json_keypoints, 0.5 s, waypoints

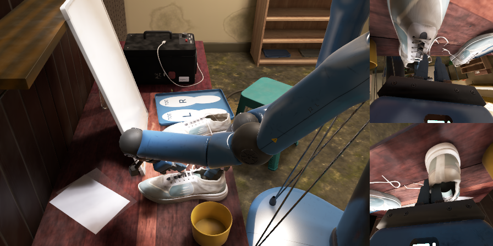R 395 15 58, 42 6 -91, -12 99 1, 8. L 487 47 103, -43 -53 -73, 50 -81 30, 19. Base. Camera 293 772 825, 19 -78 -60, -97 -25 1
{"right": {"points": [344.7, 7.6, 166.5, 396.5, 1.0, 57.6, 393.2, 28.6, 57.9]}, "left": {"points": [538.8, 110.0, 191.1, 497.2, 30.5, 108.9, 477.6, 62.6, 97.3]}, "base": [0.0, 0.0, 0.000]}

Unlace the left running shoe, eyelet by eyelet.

{"right": {"points": [344.5, 6.2, 162.6, 395.4, 3.7, 53.5, 393.0, 23.5, 53.7]}, "left": {"points": [513.9, 120.0, 212.0, 472.9, 40.3, 129.8, 453.0, 72.2, 118.2]}, "base": [0.1, 0.0, 0.000]}
